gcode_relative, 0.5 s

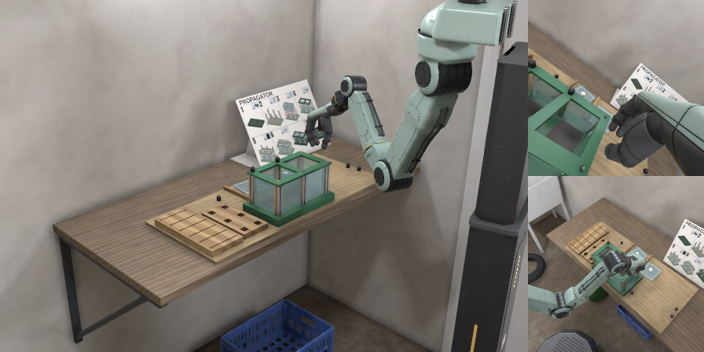R 565 -312 1070, 0 -1 -100, 96 -29 1, 23, tips 19 35 149, 31 77 150, 8 77 150, -13 49 79. Base. Camera -345 1640 1913, 46 -79 -41, -86 -50 0

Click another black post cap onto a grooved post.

G91 G1 X-32.3 Y-22.2 Z-94.7 A0.5 B-0.1 C-1.4 S23.1
